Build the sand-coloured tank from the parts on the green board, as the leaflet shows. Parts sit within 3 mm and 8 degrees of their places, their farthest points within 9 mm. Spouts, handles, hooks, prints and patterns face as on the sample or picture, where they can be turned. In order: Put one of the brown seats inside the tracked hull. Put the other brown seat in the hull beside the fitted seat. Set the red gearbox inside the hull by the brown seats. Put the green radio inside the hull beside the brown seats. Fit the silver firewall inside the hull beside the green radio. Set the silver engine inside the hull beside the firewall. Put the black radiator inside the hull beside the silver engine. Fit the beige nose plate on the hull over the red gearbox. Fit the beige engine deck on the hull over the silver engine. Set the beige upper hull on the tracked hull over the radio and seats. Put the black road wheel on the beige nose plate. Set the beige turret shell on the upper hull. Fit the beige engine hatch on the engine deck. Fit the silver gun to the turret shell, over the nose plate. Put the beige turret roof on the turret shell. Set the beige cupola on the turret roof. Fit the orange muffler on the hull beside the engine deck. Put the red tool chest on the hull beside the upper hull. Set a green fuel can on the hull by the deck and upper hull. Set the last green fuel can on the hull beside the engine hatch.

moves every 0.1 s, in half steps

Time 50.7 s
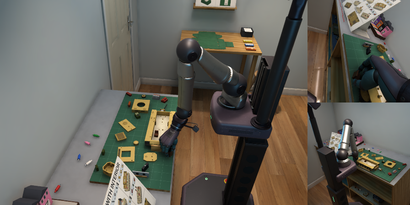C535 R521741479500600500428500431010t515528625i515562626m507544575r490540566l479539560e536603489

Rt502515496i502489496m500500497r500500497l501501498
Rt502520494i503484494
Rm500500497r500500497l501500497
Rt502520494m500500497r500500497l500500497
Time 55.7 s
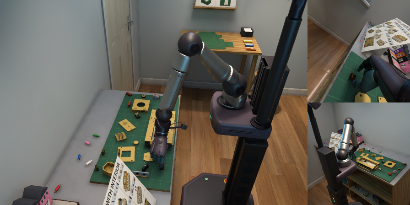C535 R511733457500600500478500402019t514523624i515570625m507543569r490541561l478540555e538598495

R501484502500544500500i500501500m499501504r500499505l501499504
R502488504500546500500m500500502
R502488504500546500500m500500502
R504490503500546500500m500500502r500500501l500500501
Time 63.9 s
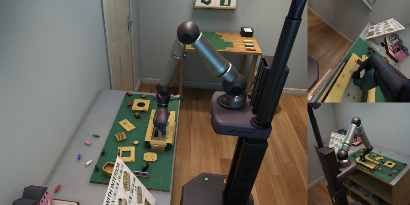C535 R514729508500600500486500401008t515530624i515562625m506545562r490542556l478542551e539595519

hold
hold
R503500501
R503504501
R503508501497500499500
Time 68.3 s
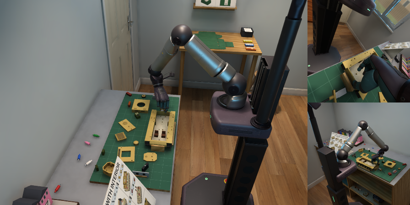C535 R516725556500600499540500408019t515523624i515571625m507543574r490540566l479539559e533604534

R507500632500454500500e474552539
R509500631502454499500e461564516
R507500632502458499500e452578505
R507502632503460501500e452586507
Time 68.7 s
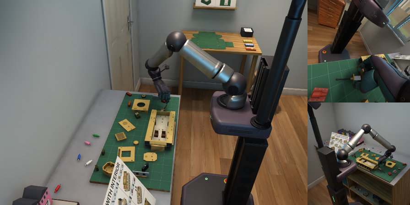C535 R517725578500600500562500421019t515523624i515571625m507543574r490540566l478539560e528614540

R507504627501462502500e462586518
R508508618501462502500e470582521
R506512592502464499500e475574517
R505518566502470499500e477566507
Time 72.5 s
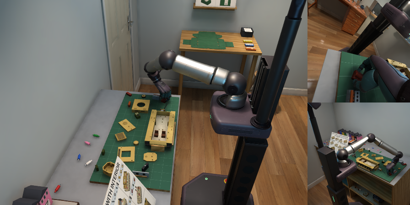C535 R520740603500600500582500442013t515526624i515566625m507543569r490540561l479540555e519641546

hold
R502488499m500500497r500501497l500500498
R503472496500502500500
R500452491500512500500
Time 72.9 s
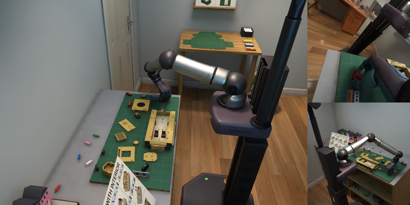C535 R520739602500600500581500442013t515526624i515566625m507543565r490540557l479540552e520640546

R499438480500524500500m500501498r499501499l500501499
R498436472500536500500
R499444465500544500500
R497458461500548500500t501515496m500501499r500502499l500501499
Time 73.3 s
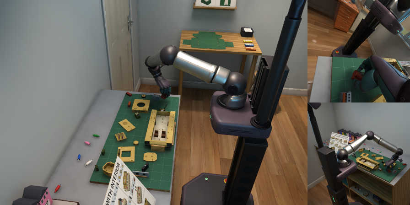C535 R519729599500600501570500429014t515526624i515566625m507544563r490541557l478541552e521633544

R497468457500548500500
R496474453498548501500
R496476449498550501500
R497480442498550501500
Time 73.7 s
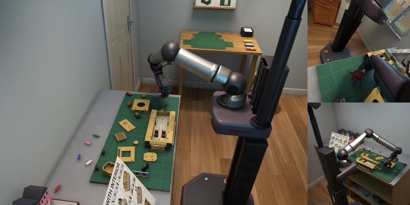C535 R518725592500600501551500414014t515526624i515566625m507545562r490543556l478542551e522628542

R496484436500550500500
R493490430500550500500
R492492428500550500500
R494496427500550500500
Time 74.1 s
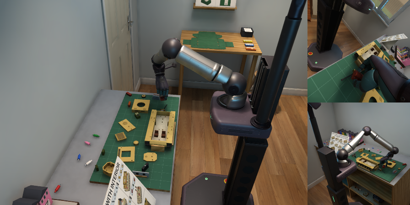C535 R517723580500600501521501402014t515526624i515566625m507545562r490543556l478542551e523621536

R494498427498548501500
R494498427498548501500
R493498430498550501500
R493498430500550500500
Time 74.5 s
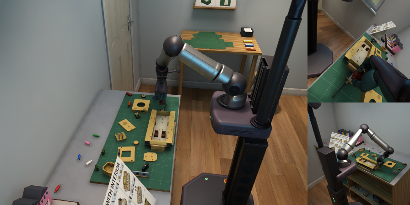C535 R516723569500600500493500400014t515526624i515566625m507545562r490543556l478542551e524615530

R496498431500550500500
R495498429500548500500
R495498429500548500500
R493498430500548500500
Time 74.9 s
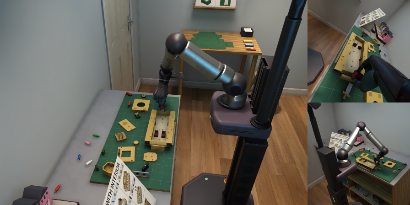C535 R514722557500600500465500406014t515526624i515566625m507545562r490543556l478542551e527609523

R494498432500550500500
R494498432500550500500
R496498431500550500500
R496500431500550500500
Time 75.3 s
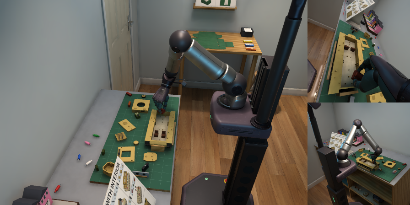C535 R513722546501600500440501420014t515526624i515566625m507545562r490543556l478542551e531603515

R496498431501550502500
R494498432501548502500
R493498430501548502500
R494500432500548500500
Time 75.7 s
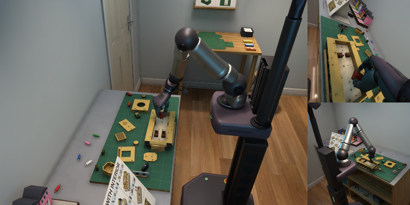C535 R512722534500600501420500440014t515526624i515566625m507545562r490543556l478542551e536597506

R494500432500550500500
R496500431500550500500
R496498431500550500500
R496498431500550500500e547484427
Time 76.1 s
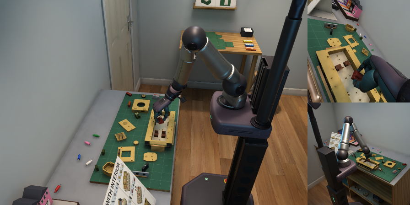C535 R510723522500600500406500465014t515526624i515566625m507545562r490543556l478542551e543593496

R497498433500550500500
R494498427501548502500
R493498419501546502500
R494502412500542500500
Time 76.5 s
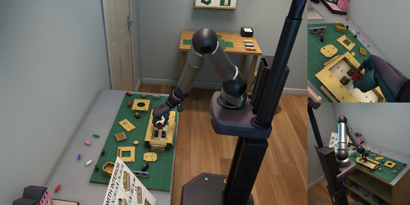C535 R509722512500600501401500489014t515526624i515566625m507545562r490543556l478542551e552591483

R494504412500538500500
R496508427500530500500
R499516452500520500500
R499526474
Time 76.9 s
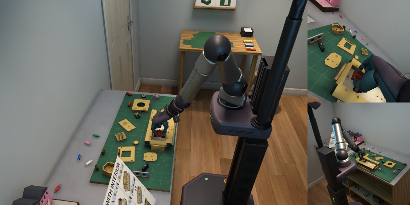C535 R508724497501600501401501511014t515526624i515566625m507545562r490543556l478542551e560593470

R500536491e484542457
R501534497e481540465
Re487528477
hold
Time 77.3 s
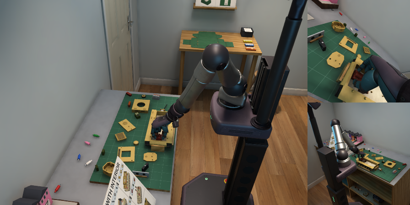C535 R507729496501600501401501513014t515526624i515566625m507545562r490543556l478542551e558599464

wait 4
R502498504
hold
hold
R502500504
hold
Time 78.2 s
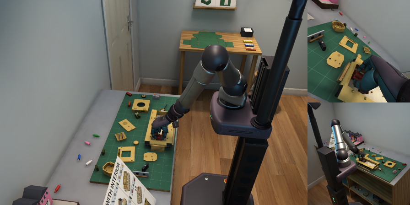C535 R507730496501600501401501513014t515526624i515566625m507545562r490543556l478542551e557599464

hold
hold
hold
R502502504501502502500
R502508504
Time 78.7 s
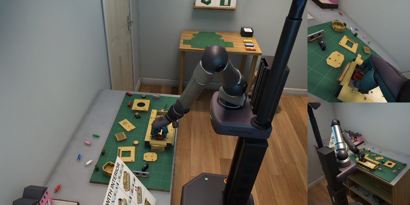C535 R507730496500600501401500513014t515526624i515566625m507545562r490543556l478542551e557600464

R502512504
R501514502
R503514501
R503514501
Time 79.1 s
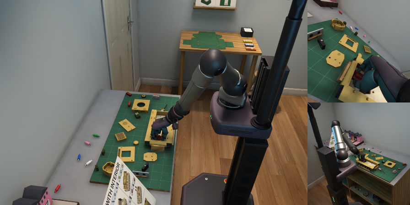C535 R507732497500600501401500513014t515526624i515566625m507545562r490543556l478542551e556602462

R503512501
R503514501
R503512501t500516496
hold
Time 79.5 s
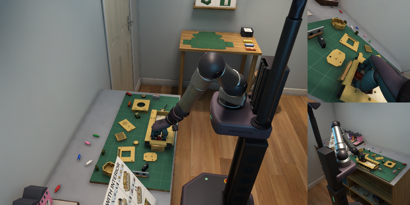C535 R507734496500600501401500514014t514526624i515566625m507545562r490543556l478542551e554605460

hold
R502502504
hold
hold
R501498502
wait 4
Rt501508498i501493498
Rt500500499i500499500
Rt500498500i500502500
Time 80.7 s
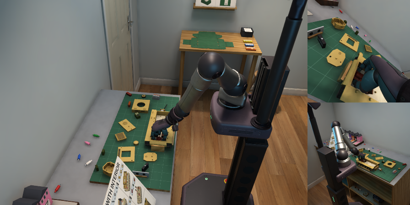C535 R507735496500600501401500513015t514525624i515566625m507545562r490543556l478542551e554605461

hold
R504492503
R504476503
R504458503i500501500
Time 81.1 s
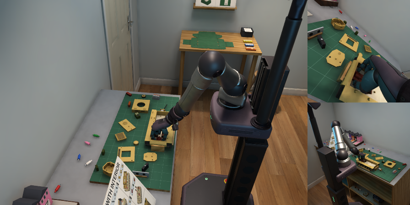C535 R507733497500600501401500513017t514524624i515568625m507545562r490543556l478542551e555604461

R503446501
R498450510500498500500t500498500i500503500m500499504r500499504l500499503
R490462525500494500500t501497500i500503500m500498507
R477476549500490500500i500503500m500499509r500498507l501498506
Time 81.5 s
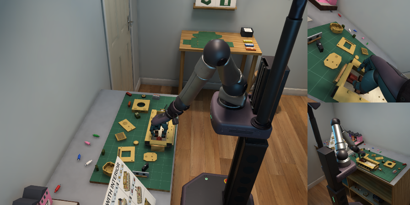C535 R506725499500600501401500512020t514522624i515571625m507543567r490542559l478541553e559595467

R464486577500484500500m499499507l500499504
R452492598500478500500m499500505r500500504l500500503e426494604
R443494613498472501500r500500502l500500502e422500619
R440498620498466501500r500500502
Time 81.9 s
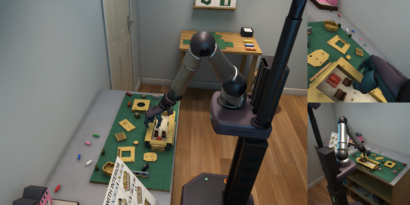C535 R499724512500600501400500501021t515521624i515572625m506543573r490541564l478540557e548593483

R441498623498464501500m500501501
R442498625500464500500r500500502l501500501
R442498625500466500500e446530605
R442500625500468500500e448540591
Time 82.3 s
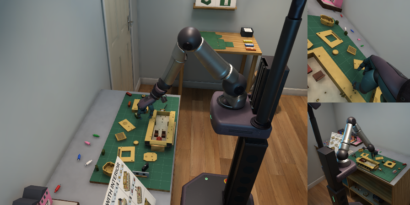C535 R487724534499600501402500479022t515521624i515572625m506544574r490541566l479540559e538596503

R444500624500470500500r500499500l500499501e448548582
R445504622500472500500e451554579
R448506614500472500500e454560575
R456514594500472500500
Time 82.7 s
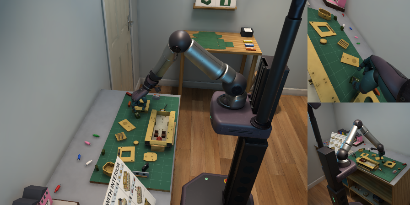C535 R478725554500600500407500463022t515521624i515572625m506544574r490540566l478539560e530605517

R468518568500474500500
R482526542500480500500
R492532521
R499532507
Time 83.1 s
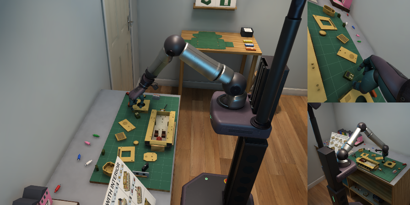C535 R474729561500600500412500453022t515521624i515572625m506544574r490540566l478539560e525613524

hold
hold
R502502499
hold
hold
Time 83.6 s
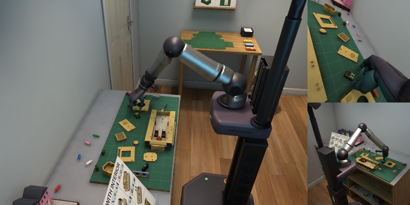C535 R474731561500600500412500453022t515521624i515572625m506544574r490540566l478539560e524614525

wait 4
R502498499
hold
hold
R505510491
R507520483
R508530480
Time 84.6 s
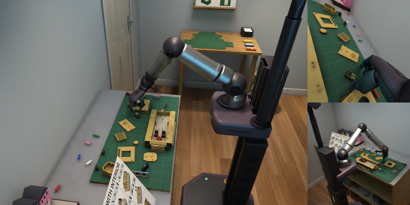C535 R474733560500600500412500453022t515521624i515572625m506544574r490540566l478539560e524615525

R508532485
R506530493
R503526496
R502518499
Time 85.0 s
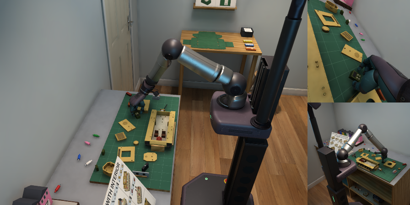C535 R475738558500600500412500453022t515521624i515572625m506544574r490540566l478539560e522618525

hold
hold
Rt500504500i500496500
hold
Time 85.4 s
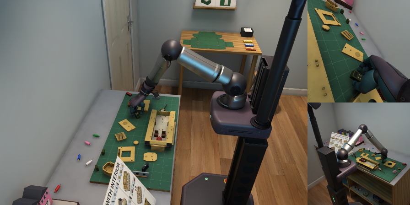C535 R475739558500600500412500453019t515523624i515571625m506544574r490540566l478539560e522619525

hold
Rt500503500i500496500
Rt500503500i500496500
hold
Rt500503500i500496500
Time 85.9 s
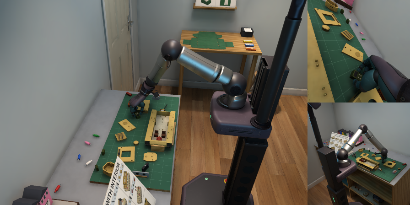C535 R475739558500600500412500453012t515527624i515566625m506544574r490540566l478539560e522619525

Rt500503500i500496500
Rt500503500i500496500
Rt500502500i500498500
Rt501508498i501492498m500500498r500501498l501501498
Rt501513496i502487495m500500497r500500497
Rt501515496i502486495m500500497l501500497
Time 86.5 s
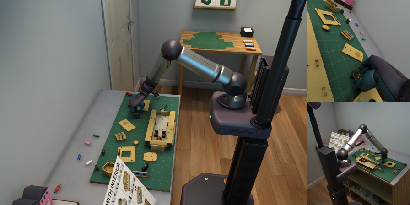C535 R475739558500600500412500453010t515529624i515564625m506544573r490540565l479539559e522618525

Rt501516496i502485495m500500497r500500497l501500497
Rm500500497r500500497
Rm500500497r500500497l500500498
Rm500500497r500500497l500500498
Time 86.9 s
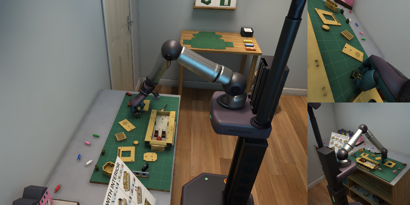C535 R475739558500600500412500453009t515530624i515563625m506544568r490540561l479539555e522619525

hold
Rm500500497r500501497l500501498
R503490501
R504474500m500500497l500501498
R507454497498492501500
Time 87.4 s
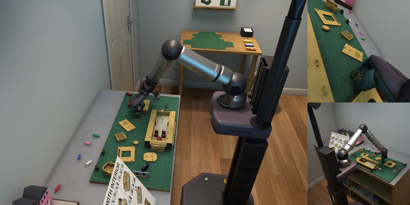C535 R475738558500600501412500453009t515530624i515563625m506544565r490541558l479540552e522618525

R511436490498480501500m500501498r499501499l500501499
R520430482500468500500
R528432475500460500500
R536440468500456500500r500501499l500501499
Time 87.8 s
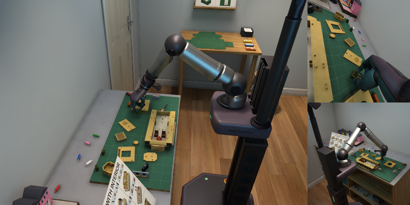C535 R478727555499600500420500441009t515530624i515563625m506545563r490541557l478541551e526611523

R543450460500454500500
R551460449500454500500
R560470440499454498500
R567478432499454498500
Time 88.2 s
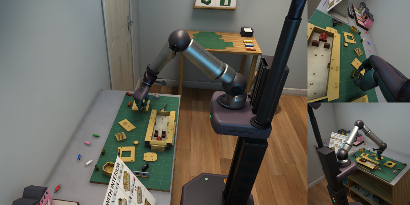C535 R485720548499600500438500422009t515530624i515563625m506545563r490542556l478542551e530605520

R576488426499454498500
R578494423500454500500
R579498420500454500500
R579500420500454500500
